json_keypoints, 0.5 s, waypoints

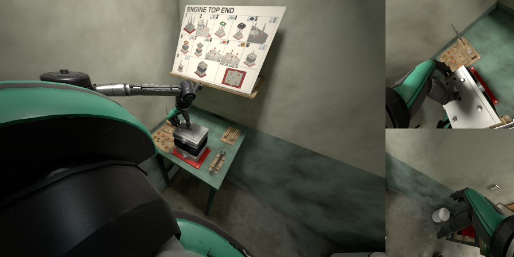R 378 -439 493, 0 0 -100, 100 0 0, 96, tips 15 -12 123, 21 106 124, 4 106 125, -13 107 122, -28 104 102. L 368 411 190, 5 -26 -96, 16 -95 27, 51, tips 16 -15 124, 24 -81 125, 7 -81 125, -10 -43 56, -22 -41 51. Base. Head 43 45. Camera 64 56 641, 51 48 -71, 68 -73 -1
{"right": {"points": [378.2, -439.4, 613.1, 320.1, -439.4, 493.2, 436.1, -439.4, 493.1], "thumb": [14.9, -12.0, 123.1], "index": [21.1, 105.6, 124.2], "middle": [3.9, 106.3, 125.3], "ring": [-12.6, 106.7, 121.6], "little": [-28.2, 104.4, 102.2]}, "left": {"points": [361.9, 442.3, 305.7, 373.9, 377.0, 199.7, 362.6, 444.4, 180.6], "thumb": [16.5, -15.3, 124.2], "index": [23.8, -81.3, 125.4], "middle": [6.5, -81.1, 124.9], "ring": [-9.9, -42.8, 55.7], "little": [-21.7, -41.4, 51.3]}, "base": [0.0, 0.0, 0.000], "head": [0.751, 0.784]}

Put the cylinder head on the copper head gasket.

{"right": {"points": [378.0, -439.8, 612.9, 320.0, -439.8, 492.9, 436.0, -439.8, 492.9]}, "left": {"points": [360.9, 443.5, 305.7, 373.7, 372.5, 201.8, 360.9, 448.2, 179.3], "thumb": [16.5, -9.6, 124.3], "index": [24.0, -87.1, 125.5], "middle": [6.7, -86.6, 125.0], "ring": [-10.1, -42.6, 55.7], "little": [-21.2, -41.0, 51.7]}, "base": [0.1, 0.0, 0.000]}
